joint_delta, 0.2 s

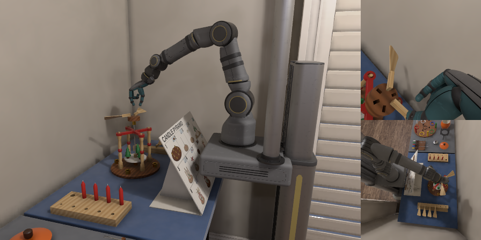R joints 3 9 -9 108 17 26 -27, 527 -70 306, 2 -5 -100, 100 2 2, 9, tips 13 23 104, 13 55 105, 6 35 60. Torso joints 588. Base. Camera -5 1032 537, 27 -93 -25, -96 -28 0

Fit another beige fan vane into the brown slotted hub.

R538510469490477499469500t500500500i500500500m500500501 B500500500
